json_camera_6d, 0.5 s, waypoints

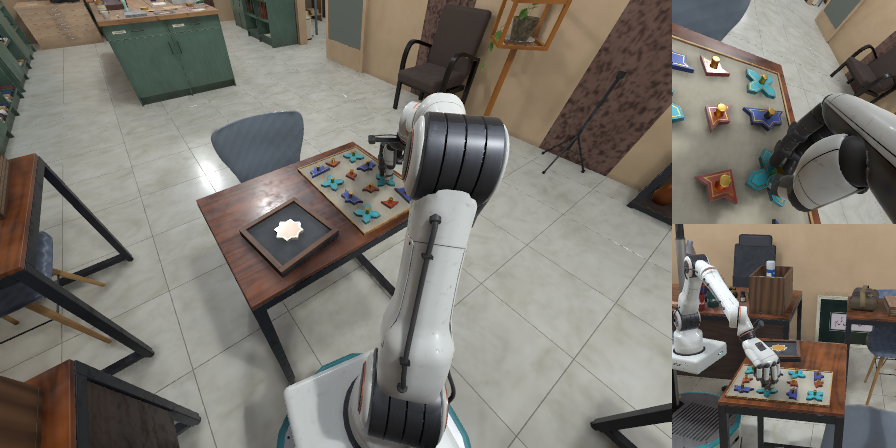R 181 -180 951, 0 69 73, -6 -73 69, 6, tips 21 52 177, 33 80 178, 9 79 179, -14 57 94, -30 56 84. Base. Camera 612, 0 -69 -73
{"arm": {"position": [0.181, -0.180, 0.951], "rotation": [-0.998, 0.042, -0.038, -0.057, -0.726, 0.685], "gripper": 0.006, "thumb": [0.021, 0.052, 0.177], "index": [0.033, 0.080, 0.178], "middle": [0.009, 0.079, 0.179], "ring": [-0.014, 0.057, 0.094], "little": [-0.030, 0.056, 0.084]}, "base": [0.000, 0.000, 0.000]}

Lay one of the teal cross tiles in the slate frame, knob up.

{"arm": {"position": [0.181, -0.187, 0.944], "rotation": [-0.998, 0.042, -0.038, -0.057, -0.726, 0.685], "gripper": 0.001, "thumb": [0.021, 0.055, 0.177], "index": [0.033, 0.078, 0.177], "middle": [0.009, 0.076, 0.178], "ring": [-0.014, 0.057, 0.091], "little": [-0.029, 0.056, 0.081]}, "base": [0.000, 0.000, 0.000]}
